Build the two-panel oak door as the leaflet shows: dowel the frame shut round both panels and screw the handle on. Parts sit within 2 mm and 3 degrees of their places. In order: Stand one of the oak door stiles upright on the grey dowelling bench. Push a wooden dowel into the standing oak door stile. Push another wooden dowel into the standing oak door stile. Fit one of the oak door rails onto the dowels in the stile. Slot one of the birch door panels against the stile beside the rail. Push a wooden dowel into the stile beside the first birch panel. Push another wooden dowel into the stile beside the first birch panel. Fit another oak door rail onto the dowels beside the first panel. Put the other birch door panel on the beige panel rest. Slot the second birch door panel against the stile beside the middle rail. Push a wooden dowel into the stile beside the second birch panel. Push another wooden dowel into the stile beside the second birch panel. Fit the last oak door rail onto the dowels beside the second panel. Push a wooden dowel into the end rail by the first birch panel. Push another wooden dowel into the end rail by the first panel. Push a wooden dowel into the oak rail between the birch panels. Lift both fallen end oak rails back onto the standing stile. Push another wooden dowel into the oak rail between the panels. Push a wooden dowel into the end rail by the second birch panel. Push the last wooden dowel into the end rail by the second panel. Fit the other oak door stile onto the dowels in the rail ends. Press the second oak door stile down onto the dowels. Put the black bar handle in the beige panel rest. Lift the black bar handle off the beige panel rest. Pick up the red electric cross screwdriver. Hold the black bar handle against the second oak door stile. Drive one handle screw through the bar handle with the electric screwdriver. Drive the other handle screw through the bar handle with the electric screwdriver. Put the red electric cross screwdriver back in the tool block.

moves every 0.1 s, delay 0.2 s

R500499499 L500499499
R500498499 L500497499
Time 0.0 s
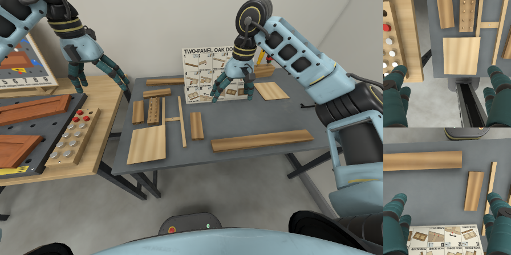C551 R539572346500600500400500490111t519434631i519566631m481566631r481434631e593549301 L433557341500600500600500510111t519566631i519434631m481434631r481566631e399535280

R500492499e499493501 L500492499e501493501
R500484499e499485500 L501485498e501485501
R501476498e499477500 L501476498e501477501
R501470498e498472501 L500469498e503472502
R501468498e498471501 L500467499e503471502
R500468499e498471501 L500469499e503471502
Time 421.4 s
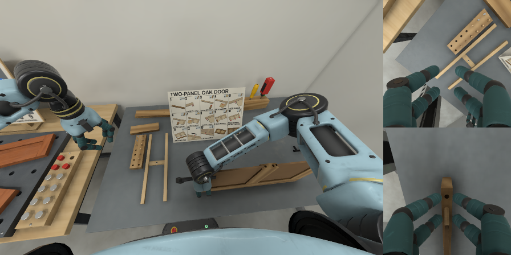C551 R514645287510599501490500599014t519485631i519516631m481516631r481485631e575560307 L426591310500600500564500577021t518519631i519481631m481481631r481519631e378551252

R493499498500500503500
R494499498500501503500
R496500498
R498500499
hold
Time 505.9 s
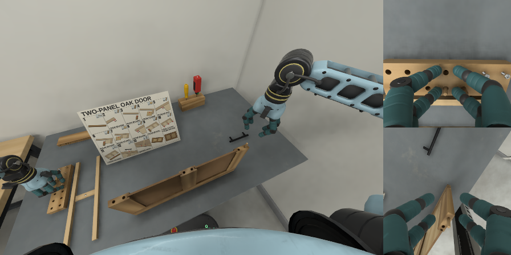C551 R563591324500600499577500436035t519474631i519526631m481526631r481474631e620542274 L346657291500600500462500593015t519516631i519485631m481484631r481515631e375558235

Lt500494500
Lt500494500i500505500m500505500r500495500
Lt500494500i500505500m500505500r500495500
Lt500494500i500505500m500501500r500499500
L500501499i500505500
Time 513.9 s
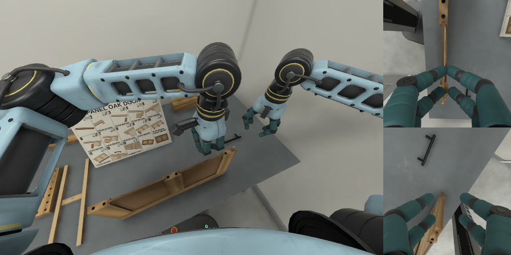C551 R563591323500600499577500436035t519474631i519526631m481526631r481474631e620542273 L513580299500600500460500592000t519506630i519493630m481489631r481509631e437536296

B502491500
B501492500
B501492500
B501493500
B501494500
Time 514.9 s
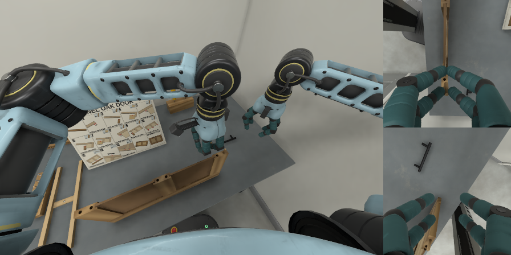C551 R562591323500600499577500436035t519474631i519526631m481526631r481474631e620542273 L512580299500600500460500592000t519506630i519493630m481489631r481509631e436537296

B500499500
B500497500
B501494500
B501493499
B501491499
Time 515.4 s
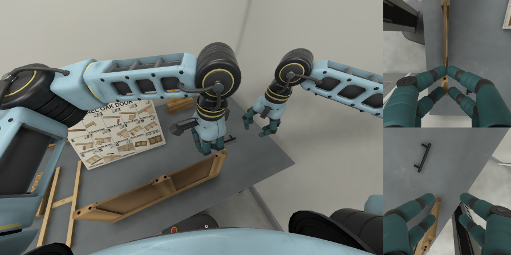C551 R563591323500600499577500436035t519474631i519526631m481526631r481474631e620542273 L513580299500600500460500592000t519506630i519493630m481489631r481509631e437537296

B502491500
B502490500
B502490500
B502490500
B502491500
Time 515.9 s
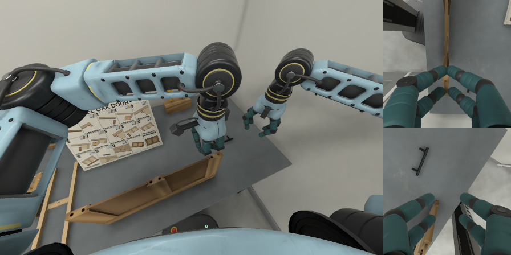C551 R563591323500600499577500436035t519474631i519526631m481526631r481474631e620542273 L513580299500600500460500592000t519506630i519493630m481489631r481509631e437537296

B501493500
B501494500
B501496500
B500497500
hold
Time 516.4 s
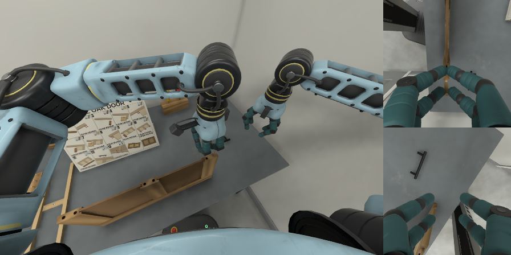C551 R562591323500600499577500436035t519474631i519526631m481526631r481474631e620542273 L512580298500600500460500592000t519506630i519493630m481489631r481509631e437536296

hold
hold
hold
L504500487
L509500477500501500500
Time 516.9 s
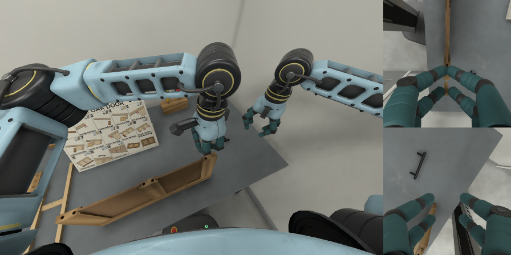C551 R563591323500600499577500436035t519474631i519526631m481526631r481474631e620542273 L513580299500600500460500592000t519506630i519493630m481489631r481509631e437537296

L509500478
L505499486
hold
hold
hold
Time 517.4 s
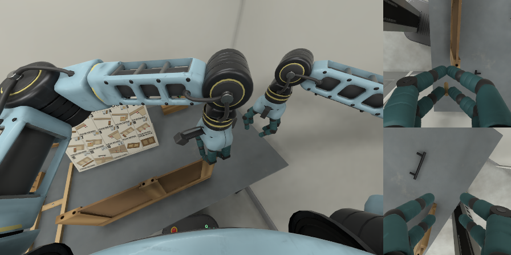C551 R563591323500600499577500436035t519474631i519526631m481526631r481474631e620542273 L515580293500600500461500592000t519506630i519493630m481489631r481509631e439536296

hold
L499500499
L498502500
L494512504502500500500
L490524509503500500500
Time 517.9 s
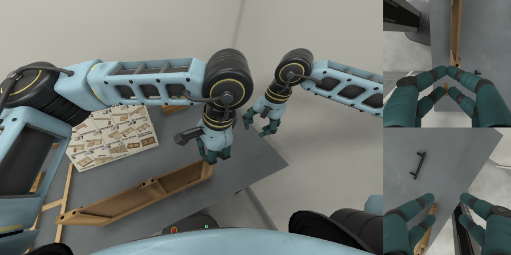C551 R563591323500600499577500436035t519474631i519526631m481526631r481474631e620542273 L515580293500600500461500592000t519506630i519493630m481489631r481509631e439536296

L488531512503500500500
L489533511503500500500
L492531508
L495528504502500500500
L497518501
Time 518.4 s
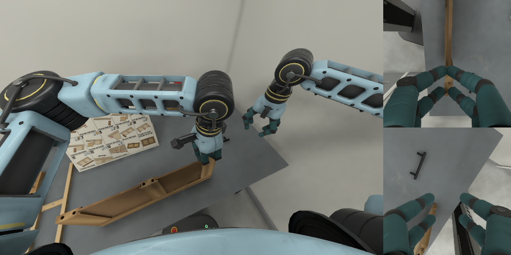C551 R563591323500600499577500436035t519474631i519526631m481526631r481474631e620542273 L512592297500600503461497592000t519506630i519493630m481489631r481509631e436541297

L498509499
hold
hold
hold
hold
hold
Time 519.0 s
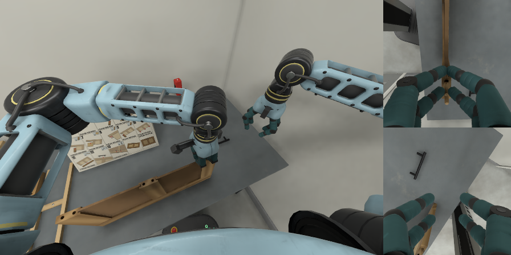C551 R563591323500600499577500436035t519474631i519526631m481526631r481474631e620542273 L511597298500600504461496592000t519506630i519493630m481489631r481509631e435543297

hold
L498499499
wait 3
L499503499
L499505499
L499507499
L499507498
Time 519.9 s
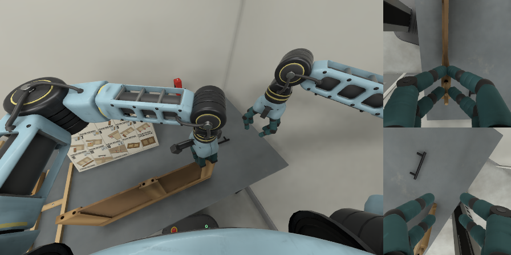C551 R563591323500600499577500436035t519474631i519526631m481526631r481474631e620542273 L511597298500600504461496592000t519506630i519493630m481489631r481509631e434543297

L499505498
hold
hold
hold
hold
hold
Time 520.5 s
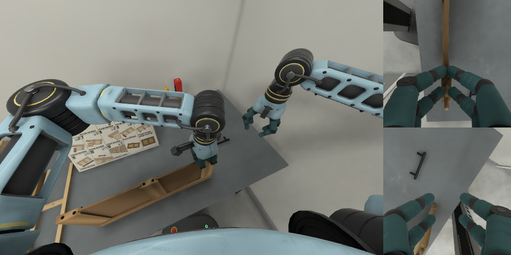C551 R563591323500600499577500436035t519474631i519526631m481526631r481474631e620542273 L511599298500600504461496592000t519506630i519493630m481489631r481509631e434544297

Lt500501500i500501500m500503499r500497499
Lt500506501i500496501m500498500r500502500
Lt500509501i500492501m500495500r500506500
Lm500495500r500506500
hold
Lr500502500
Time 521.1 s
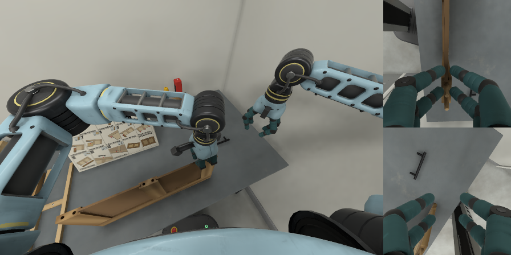C551 R563591323500600499577500436035t519474631i519526631m481526631r481474631e620542273 L511600298500600504461496592011t519514631i519487631m481486631r481514631e434544297

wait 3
L499499499
L499493499
L495488499
L475492497
L452502494
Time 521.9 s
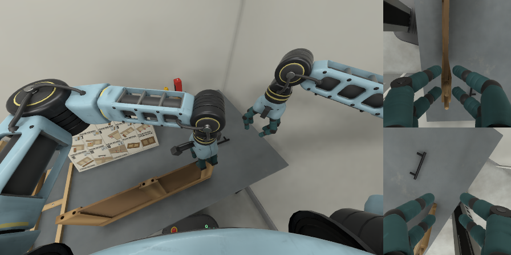C551 R563591323500600499577500436035t519474631i519526631m481526631r481474631e620542273 L511598298500600504461496592014t519515631i519485631m481484631r481516631e434543297

L434510493
L426513493499500500500
L425514496
L426514500
L427515505499501501500
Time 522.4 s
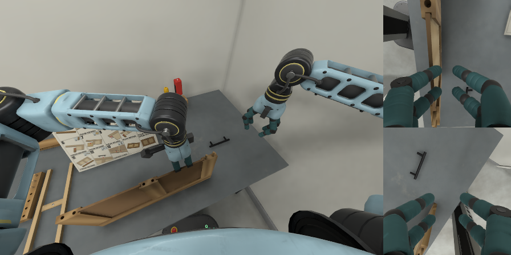C551 R563591323500600499577500436035t519474631i519526631m481526631r481474631e620542273 L486601296501600504461496592014t519515631i519485631m481484631r481516631e410546289

L427515509
L425516510
L424516509499500501500
L423516504
L423515499499500501500
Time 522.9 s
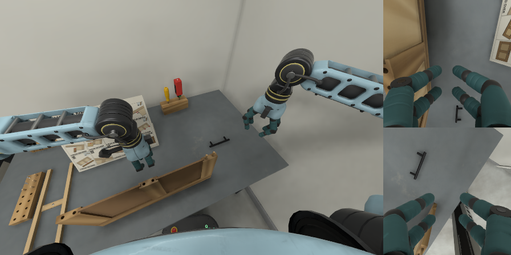C551 R563591323499600499577500436035t519474631i519526631m481526631r481474631e620542273 L459607300501600503462497592014t519515631i519485631m481484631r481516631e389549272

L423514492
L424513486
L426513480
L427513475499501502500
L428513473
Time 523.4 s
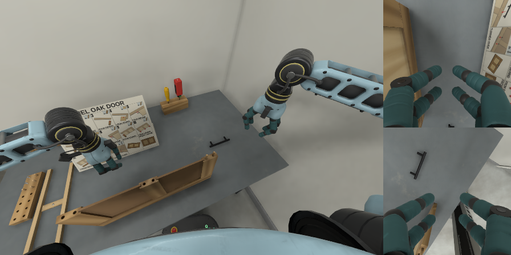C551 R563591323500600499577500436035t519474631i519526631m481526631r481474631e620542273 L427613299502600502462499592014t519515631i519485631m481484631r481516631e376552244

L429512473e504498442
L428512476e506499452
L428513480e507500463
L427513485499500501500e505499475
L427514488e503499486
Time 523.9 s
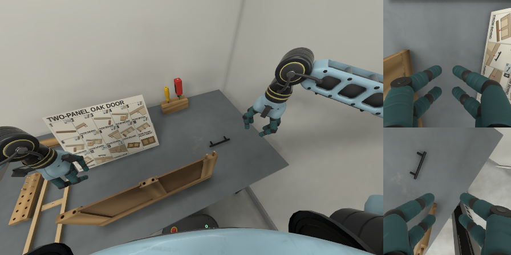C551 R563590324500600499577500436035t519474631i519526631m481526631r481474631e620542274 L394618288501600501463499593014t519515631i519485631m481484631r481516631e376550214

L426514490e501500495
L426514491e499500501
L426513491500501501500e498501507
L426513491e497502514
L426513491e496503519
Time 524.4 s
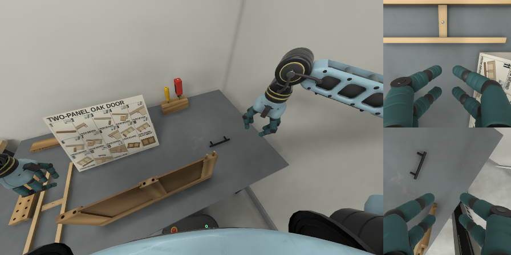C551 R563591324500600499577500436035t519474631i519526631m481526631r481474631e620542274 L367624285501600500463500593014t519515631i519485631m481484631r481516631e377551211

L431513492499500502500
L451509494
L474504496
hold
hold
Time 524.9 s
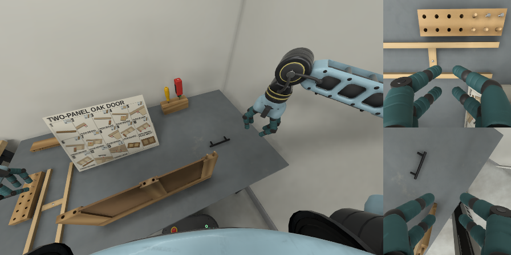C551 R563590324500600499577500436035t519474631i519526631m481526631r481474631e621542274 L339629282501600499464501593014t519515631i519485631m481484631r481516631e376552219

hold
hold
hold
hold
L501499500
L502499500
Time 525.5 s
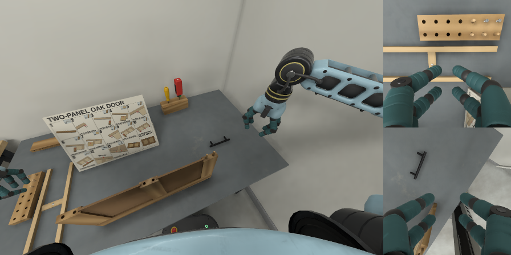C551 R563590324500600499577500436035t519474631i519526631m481526631r481474631e621542274 L338629282500600499464501593014t519515631i519485631m481484631r481516631e375552219

hold
hold
hold
hold
B502508500
B507522501
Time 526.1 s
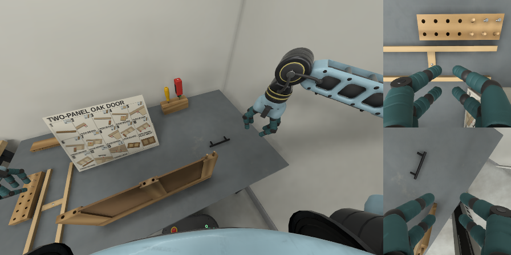C551 R563590324500600499577500436035t519474631i519526631m481526631r481474631e621542274 L339629282500600499464501593014t519515631i519485631m481484631r481516631e375552219

B511536502
B514545503
B515549503
B514548502
B512540502
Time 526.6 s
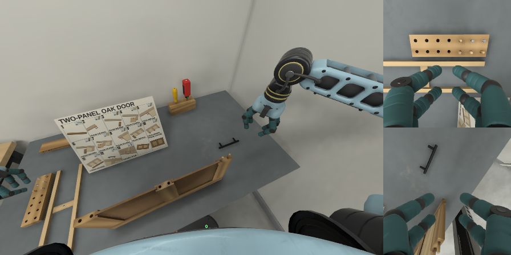C551 R562591324500600499577500436035t519474631i519526631m481526631r481474631e623542274 L338629283500600499464501593014t519515631i519485631m481484631r481516631e377552219

B508528501
B504513501
hold
hold
hold
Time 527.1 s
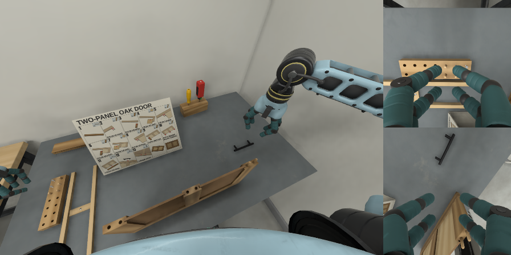C551 R564590323500600499577499436035t519474631i519526631m481526631r481474631e623542273 L340630282500600499464501593014t519515631i519485631m481484631r481516631e377551218

hold
hold
hold
hold
hold
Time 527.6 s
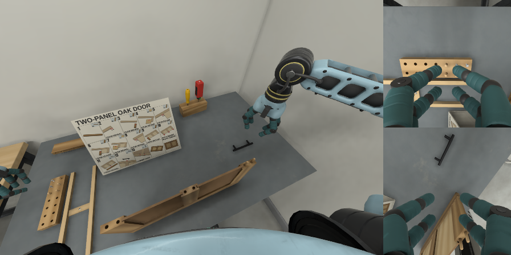C551 R563590324500600499577499436035t519474631i519526631m481526631r481474631e621542274 L339629282500600499464501593014t519515631i519485631m481484631r481516631e376552219

hold
hold
hold
L500522500
L500544501
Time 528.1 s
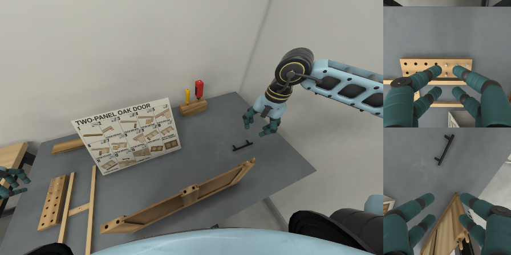C551 R563591324500600499577500436035t519474631i519526631m481526631r481474631e620542274 L339629282500600499464501593014t519515631i519485631m481484631r481516631e375552219

L500559501
L500557501
L500539500
L501520499
hold
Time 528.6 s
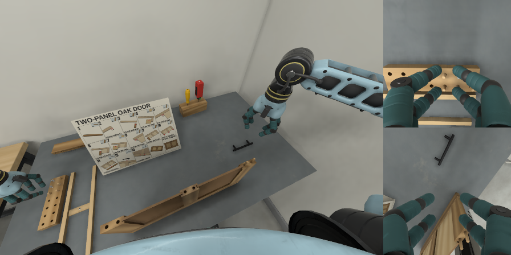C551 R563591324500600499577500436035t519474631i519526631m481526631r481474631e621542273 L339649283501600499464501593014t519515631i519485631m481484631r481516631e375555229

hold
hold
hold
L499500497501500500500
L499502494
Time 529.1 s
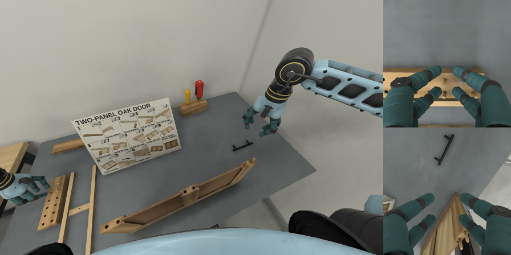C551 R563590324500600499577500436035t519474631i519526631m481526631r481474631e621542274 L338651283500600499464501593014t519515631i519485631m481484631r481516631e375555230

L499510493
L500517495
L501516498
hold
hold
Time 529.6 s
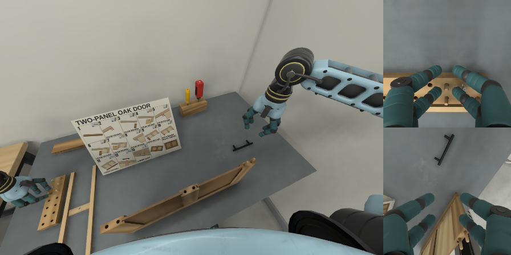C551 R563590324500600499577500436035t519474631i519526631m481526631r481474631e621542274 L338655282500600500464500593014t519515631i519485631m481484631r481516631e375556230

hold
hold
hold
hold
Lt500494500i500506500m500505500r500495500
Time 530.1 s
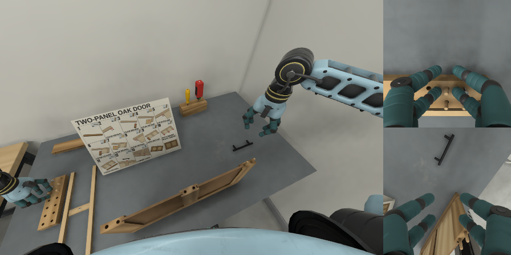C551 R563590324500600499577500436035t519474631i519526631m481526631r481474631e621542274 L338656282500600500464500593014t519515631i519485631m481484631r481515631e375556231

hold
Lt500494500i500506500m500505500r500495500
Lt500494500i500506500m500505500r500495500
Lt500494500i500506500m500505500r500495500
Lt500498499i500503499m500502499r500497499
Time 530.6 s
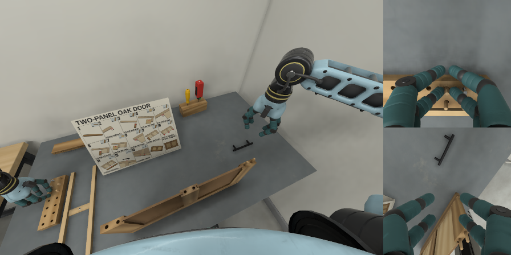C551 R563590324500600499577500436035t519474631i519526631m481526631r481474631e621542274 L338656282500600500464500593002t519509632i519490631m481488631r481511631e375556231

Lt500497497i500506496m500507496r500493496
Lt500498498i500504497m500505497r500495497
hold
hold
L501491499
L501483499
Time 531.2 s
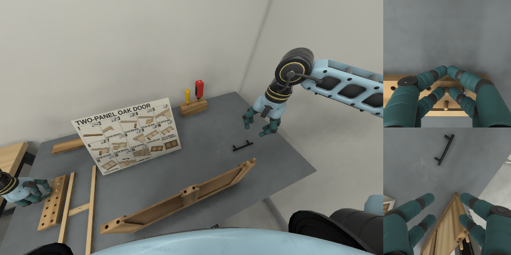C551 R563590324500600499577500436035t519474631i519526631m481526631r481474631e621542274 L338656282500600500464500593000t519506631i519493630m481490631r481510631e375556231

L500475499
L504471499
L523469499
L546469500
L562470500e504490464
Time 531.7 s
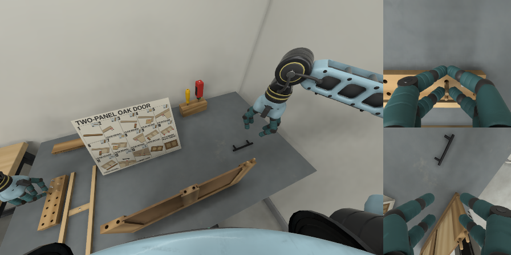C551 R563590324500600499577500436035t519474631i519526631m481526631r481474631e621542274 L338649281500600500464500593000t519506631i519493630m481490631r481510631e375554227

L569470499e505493467
L571470499e506496473
L571471499500499499500
L571471500
L570471501
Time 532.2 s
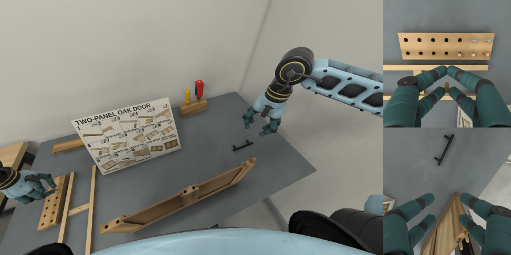C551 R563590324500600499577500436035t519474631i519526631m481526631r481474631e620542274 L364635282499600501464499593000t519506631i519493630m481490631r481510631e377550211

L570471504
L569472508
L568472516
L566472524
L566472529
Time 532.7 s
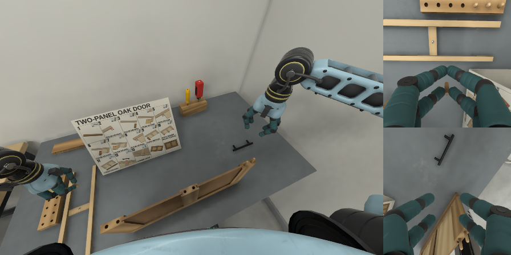C551 R563590324500600499577500436035t519474631i519526631m481526631r481474631e620542274 L390624283499600501463499593000t519506631i519493630m481490631r481510631e377549210

L565472531499500499500
L567472528
L568471524e504501571
L570470518e510497570
L571469512500500499500e517493570
